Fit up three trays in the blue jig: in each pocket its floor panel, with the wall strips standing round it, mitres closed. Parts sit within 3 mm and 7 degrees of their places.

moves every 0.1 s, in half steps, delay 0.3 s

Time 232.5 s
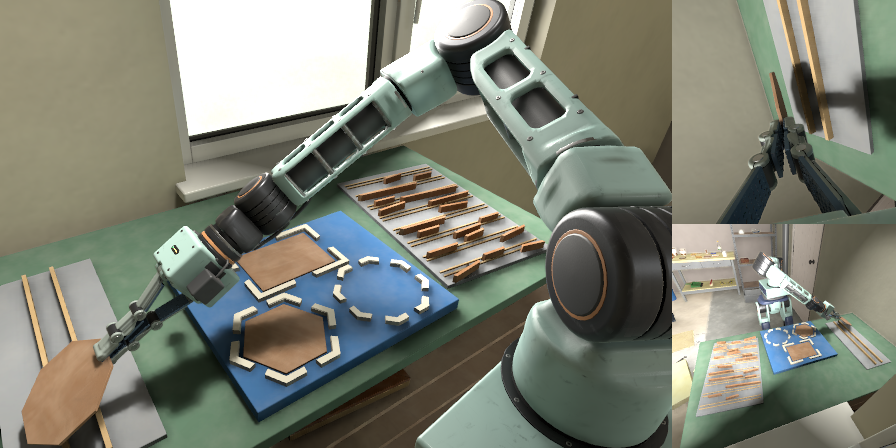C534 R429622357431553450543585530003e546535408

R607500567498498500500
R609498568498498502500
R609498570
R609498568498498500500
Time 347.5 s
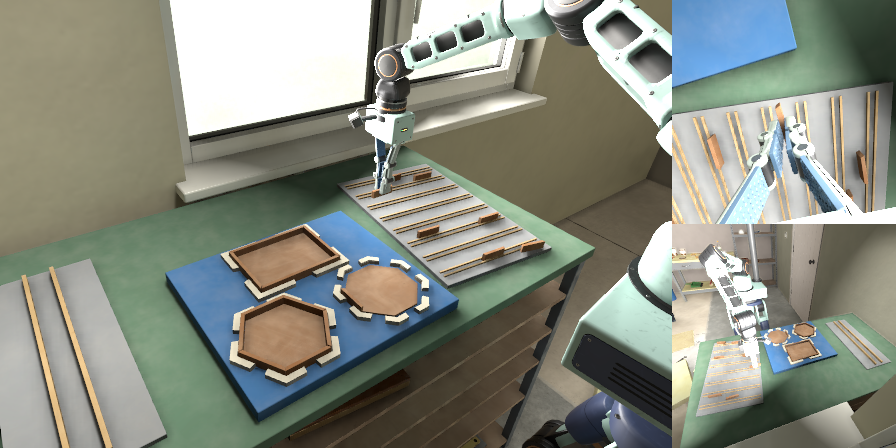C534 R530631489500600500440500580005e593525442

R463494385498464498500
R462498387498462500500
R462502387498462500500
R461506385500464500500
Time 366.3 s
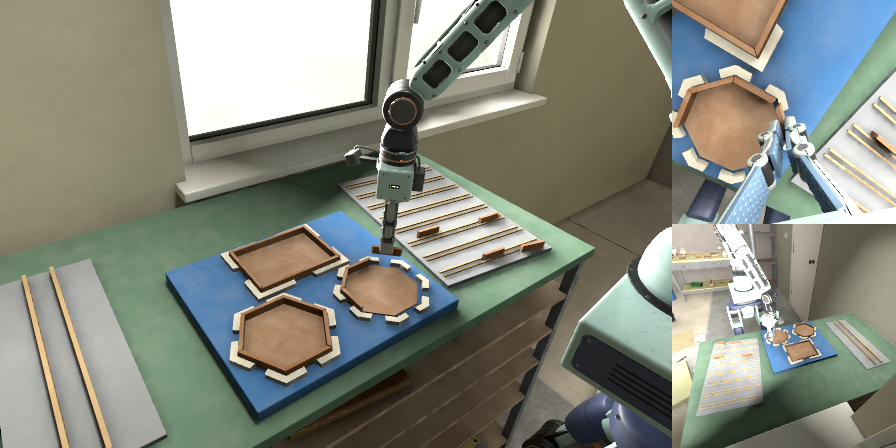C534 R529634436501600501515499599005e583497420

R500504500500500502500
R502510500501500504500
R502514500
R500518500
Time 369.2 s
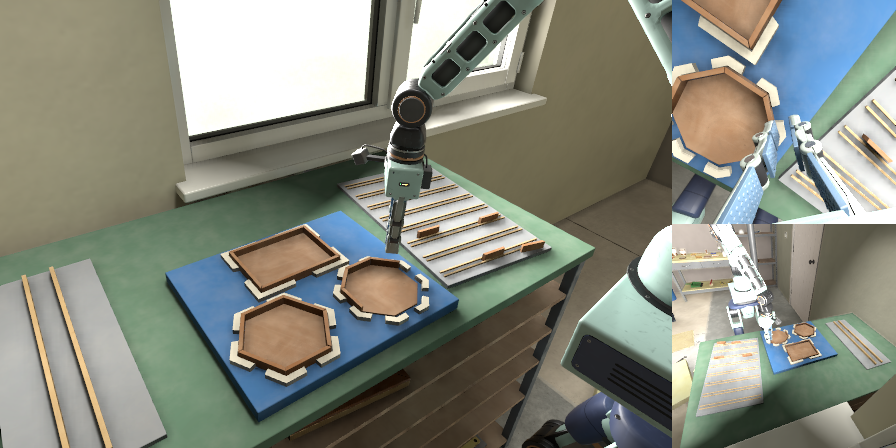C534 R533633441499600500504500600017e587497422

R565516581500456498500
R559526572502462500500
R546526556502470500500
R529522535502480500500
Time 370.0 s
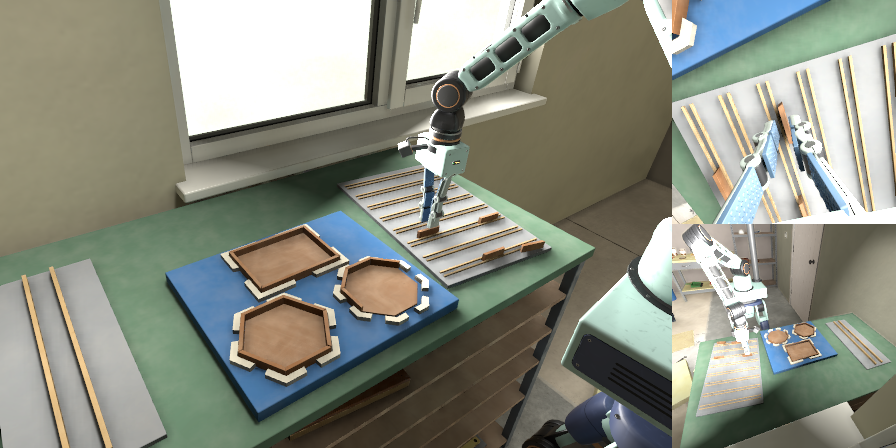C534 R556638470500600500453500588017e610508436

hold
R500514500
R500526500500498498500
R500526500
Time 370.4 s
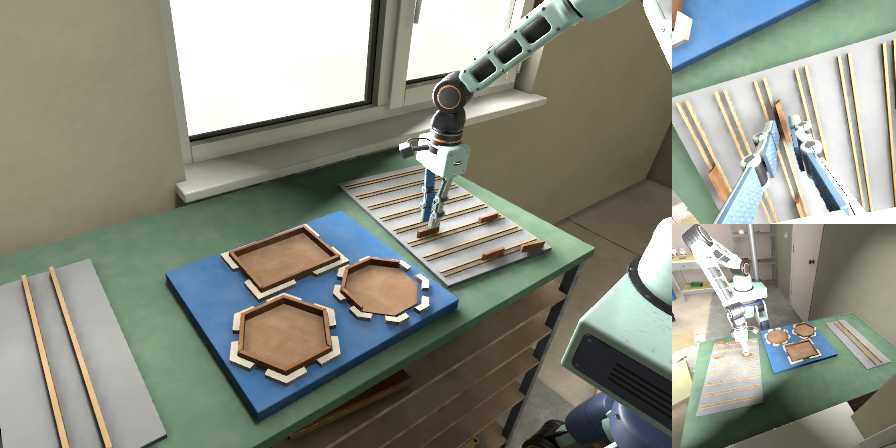C534 R557639471500600500453500588017e611508436

R500518500500500500483
R502510498
hold
hold
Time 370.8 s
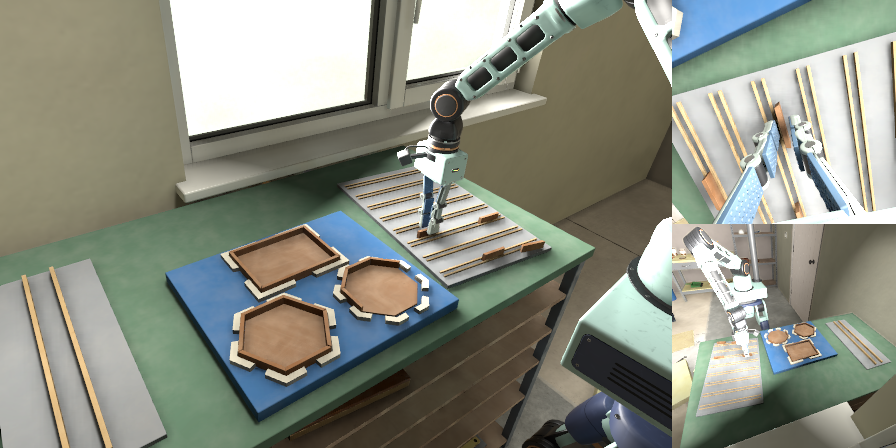C534 R557643471501600500452500588017e609511438

hold
hold
hold
R498492500
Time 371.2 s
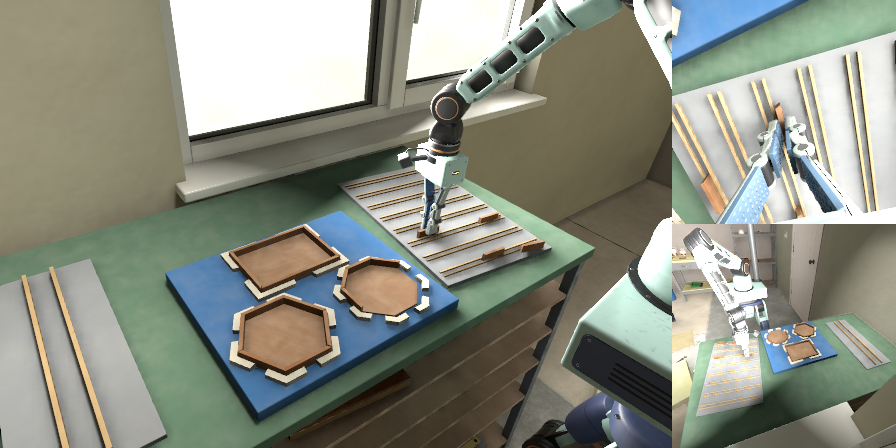C534 R557644471500600500452500588006e609512438

R498482500
R500468498
R499458496500504500500
R495454485500516500500e506470480
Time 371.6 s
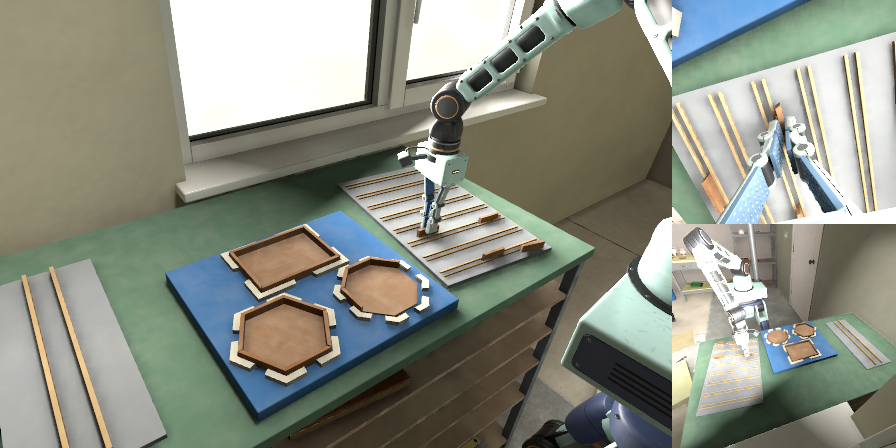C534 R556643471500600500452500588005e609511438

R488458470500530500500
R480470449498548498500
R472480430498566500500
R466488419500580500500
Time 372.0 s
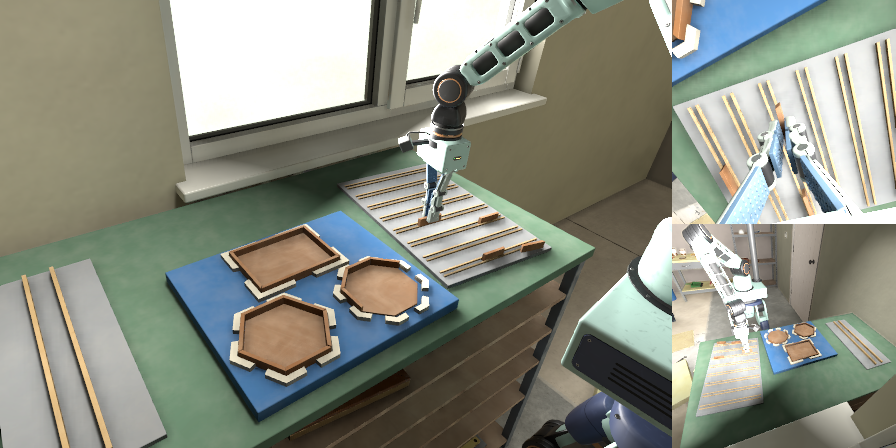C534 R556634468500600500460500592005e611506434

R465492413500586500500
R464500409498588500500
R467506413498584500500
R468514421498578500500
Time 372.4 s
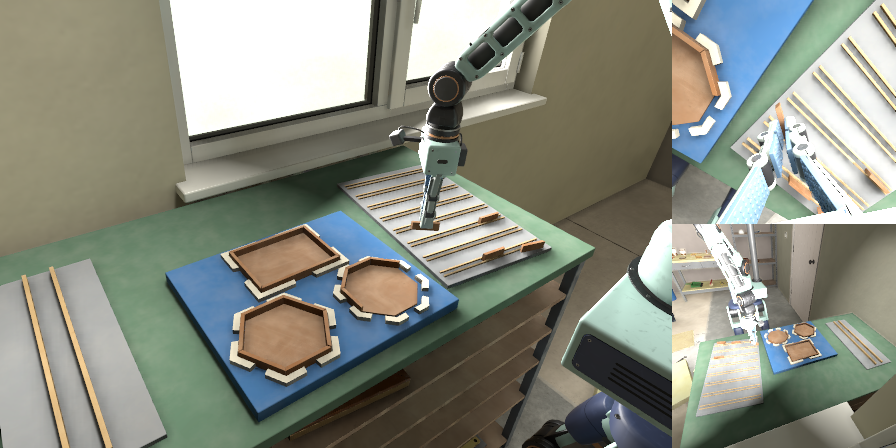C534 R550630452500600500512500599005e603496425

R473518432498568500500e451494469
R480516451498550500500e466500480
R488510470498532500500e477500488
R495506485500514500500e489500496
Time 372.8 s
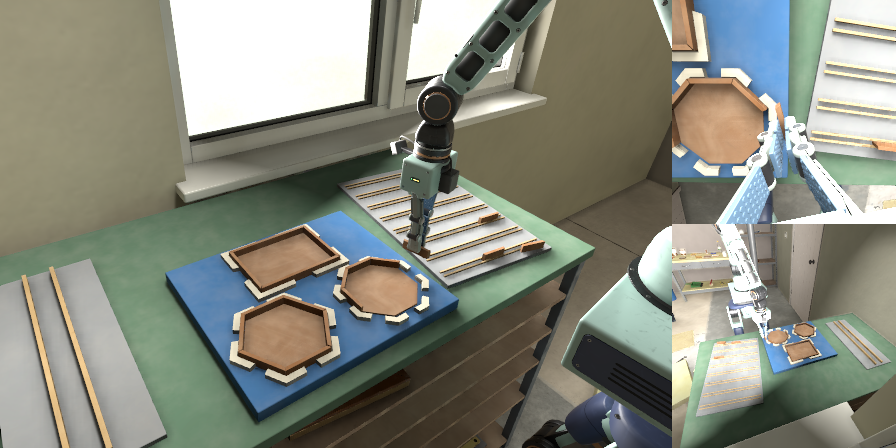C534 R542632434500600500567500575005e589489414

R499502496500504500500e498500500
hold
hold
R502504502
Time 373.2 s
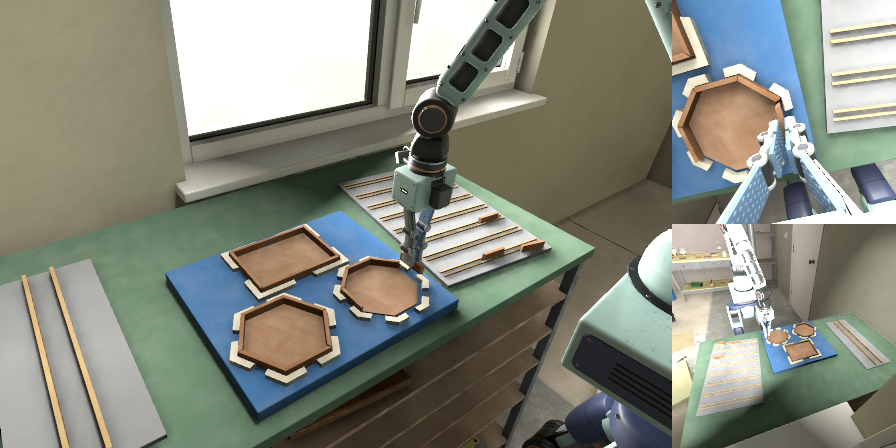C534 R540634428501600500580500559005e583489411

R504510501
R502516500
R498518498
R496518501502500500500
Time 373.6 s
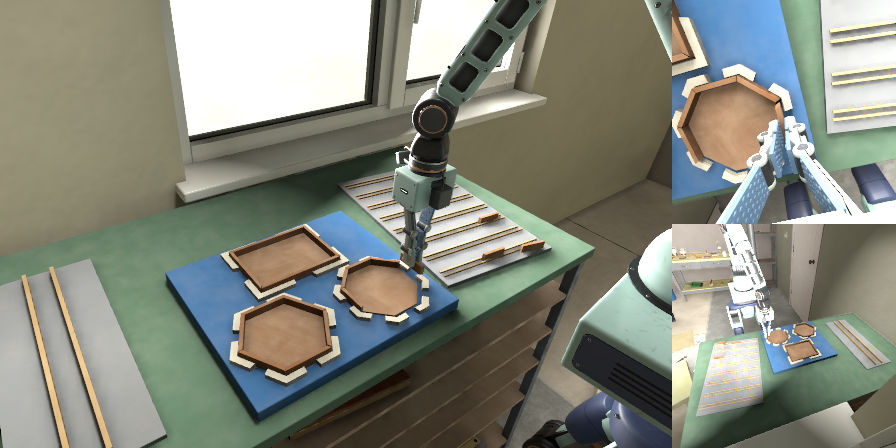C534 R541635428500600499581500559005e583489411

R498516500
R500510502
hold
R502504502
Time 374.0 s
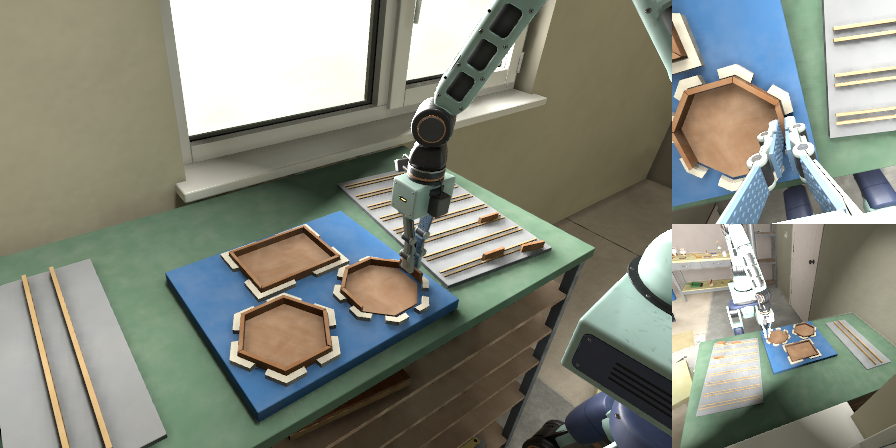C534 R540638428501600500581500559005e580492412

R502506500
R500506500
R500506500
hold
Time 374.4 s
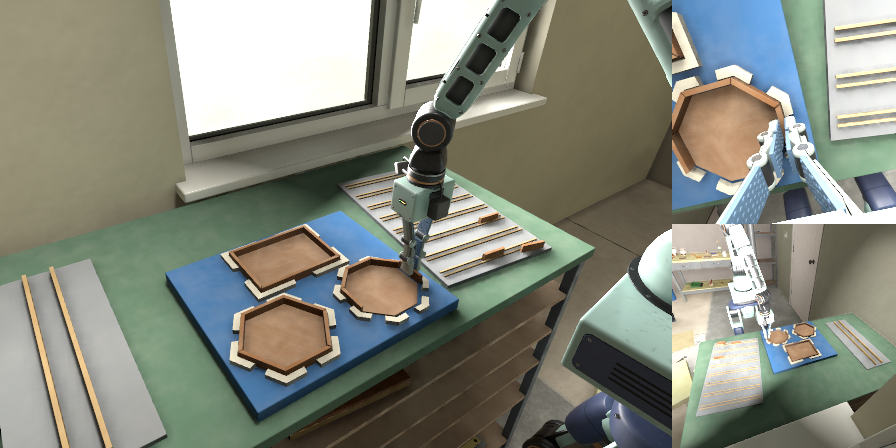C534 R540640428500600500580500559005e579492413

hold
R500500500500500500511
hold
hold
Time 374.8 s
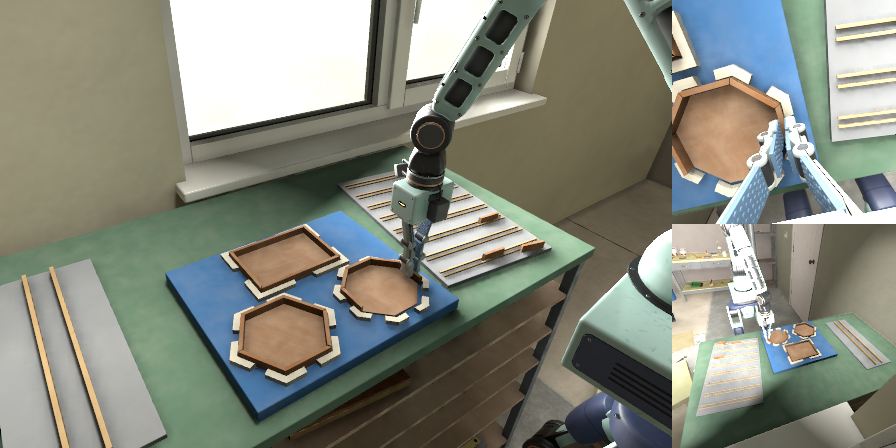C534 R540641428501600500580500559005e579493413

hold
hold
R500494500
R500486502
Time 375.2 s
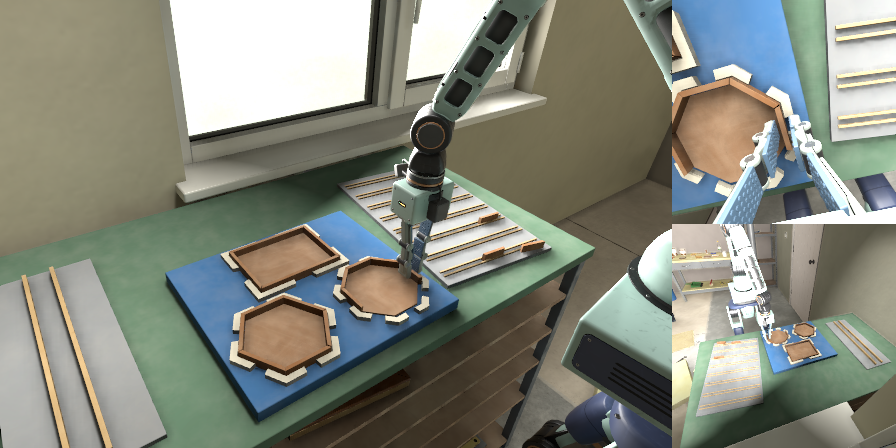C534 R540641428501600500581500559017e579493413

R505476507500496500500
R513470514500490500500
R531474533500476500500
R551480553500462500500
R569488574500450500500
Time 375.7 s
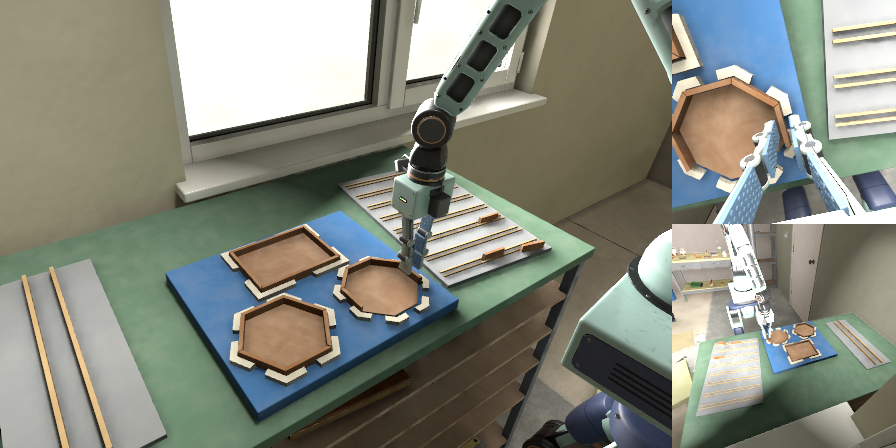C534 R541638429501600500580499560017e581491412

R580492586500440500500
R585496590500438500500
R587496589500436500500
R587498589500436498500
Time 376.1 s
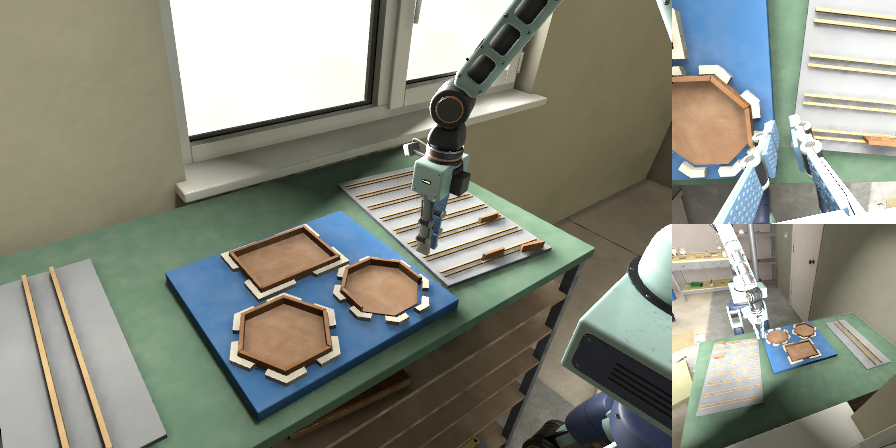C534 R549633438500600500565500576017e594490417

R587502593502436498500e588536534
R585510591502436500500
R585518590502436500500
R577524581502442500500
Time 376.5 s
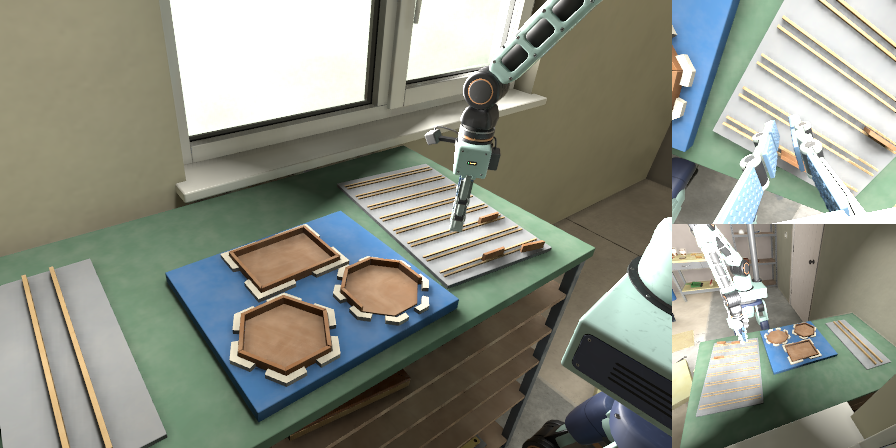C534 R570632460500600500517500599017e613494425

R567526571502450500500
R549522552502462500500
R528514531502478500500
R513506516502488500500
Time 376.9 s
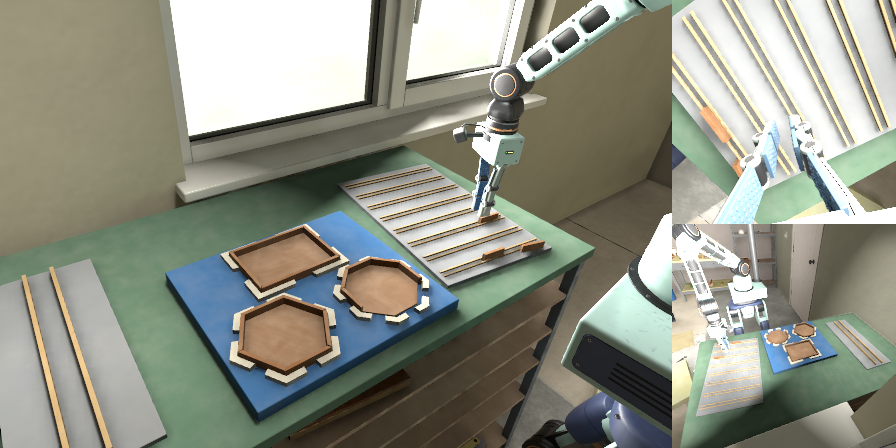C534 R588635480500600500471500596017e631505432

hold
hold
hold
hold
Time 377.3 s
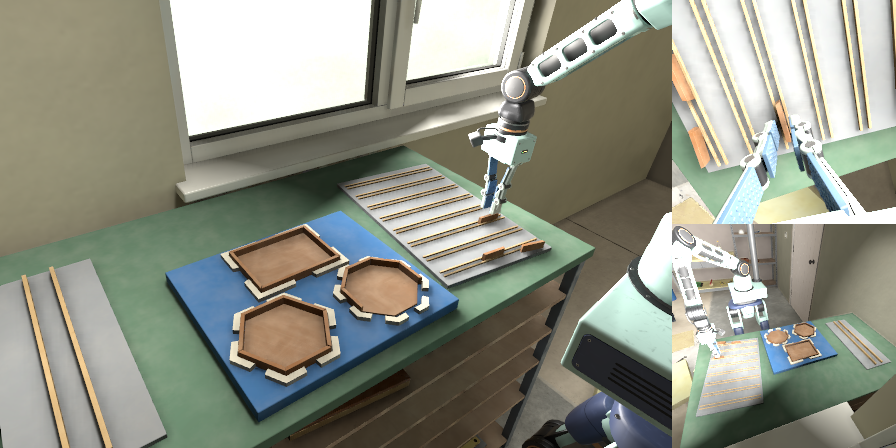C534 R596639488499600500452500588017e637511435

R500514498
R500526498498502498500
R500526498
R500518500500500500483
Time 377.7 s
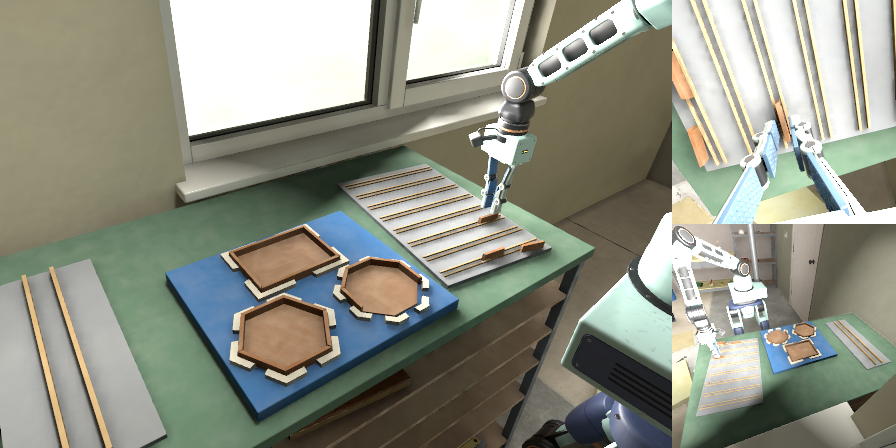C534 R596639488500600501452499588017e637511435

R500510500
hold
hold
hold
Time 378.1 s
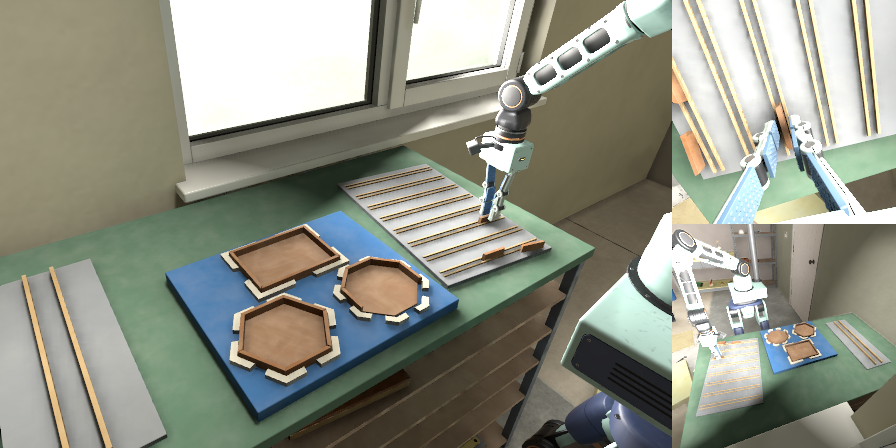C534 R596644488500600500452501588014e636514437

hold
hold
R500492500
R500480500
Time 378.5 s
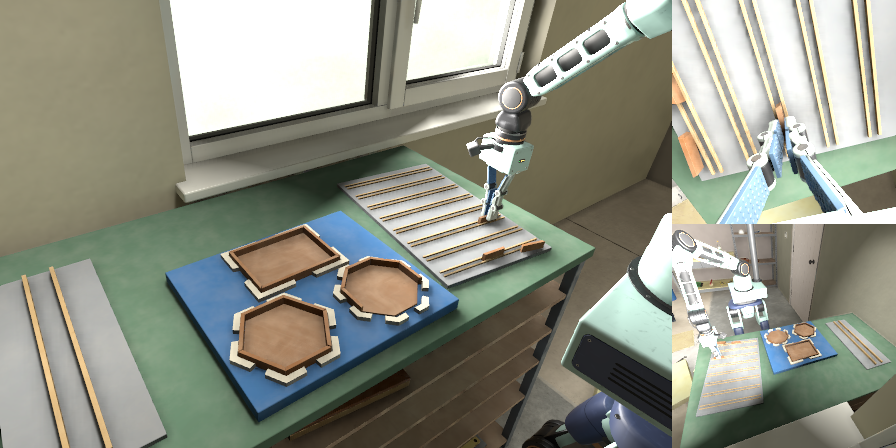C534 R596644488500600500452500588005e636514437

R500464498500502500500
R495454493500506500500
R483452477500520500500e495462476
R469460457498538500500
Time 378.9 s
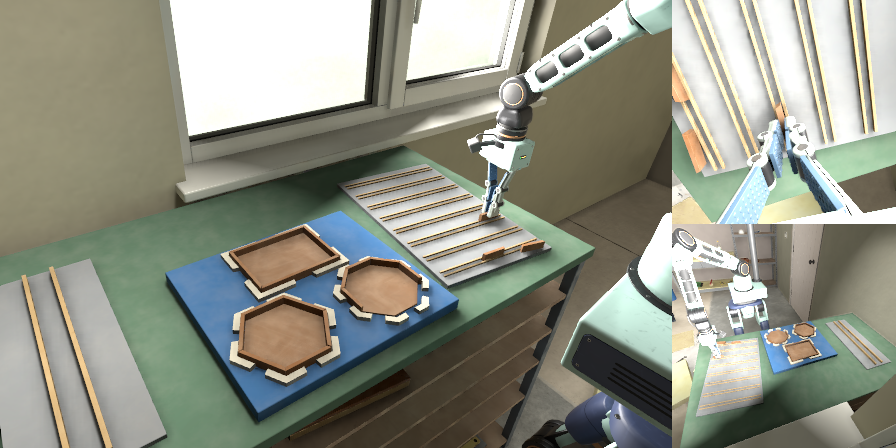C534 R596642488500600500452500588005e636513436

R451474434498558500500
R435486415498574500500
R431492405500582500500
R430494402498588500500
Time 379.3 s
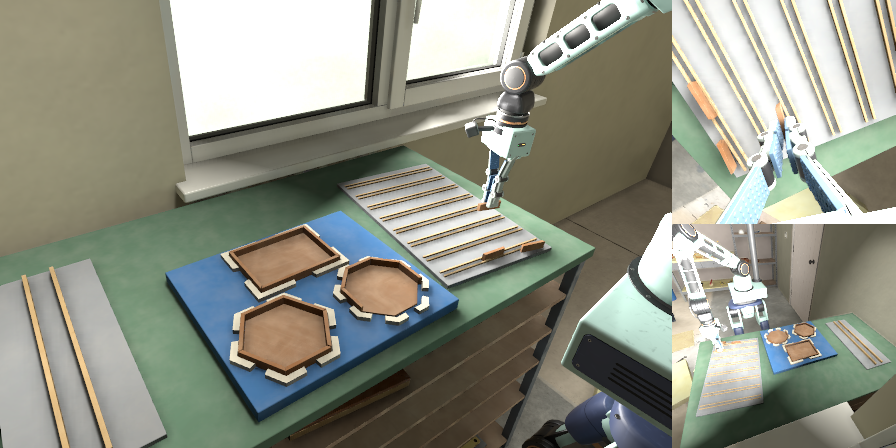C534 R592632483500600500467500594005e634505431

R427494398498590500500
R425496398498590500500
R428498402498588500500e424472456
R428502400498590500500e424478456
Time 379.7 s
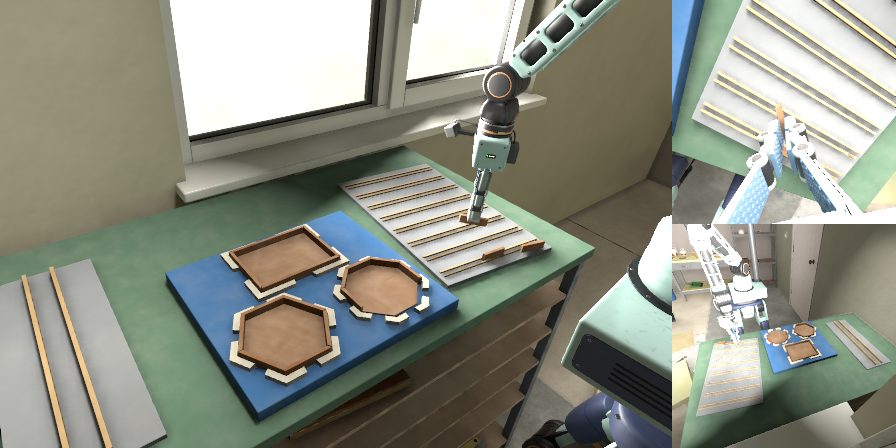C534 R575630459500600500536500593005e618492423

R428506400498590500500
R428510404498586502500
R433516409498580502500
R444516421498570500500
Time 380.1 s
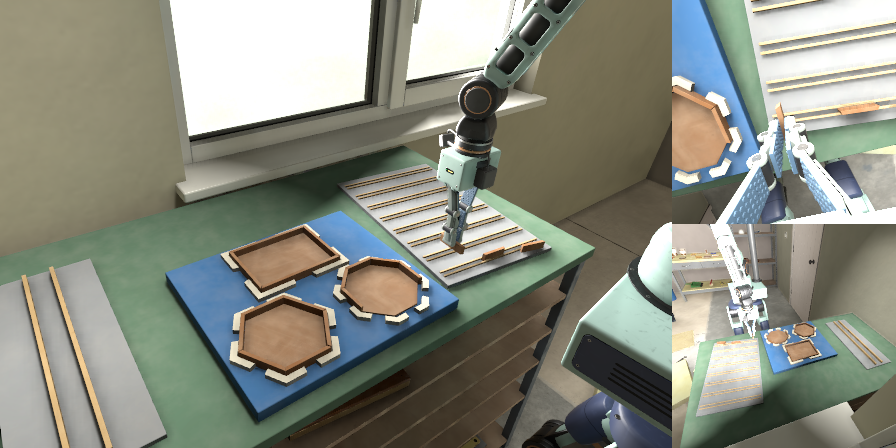C534 R559630437501600500586499551005e599485412

R458514441498552500500
R473508465500532502500
R489504484500516502500
hold
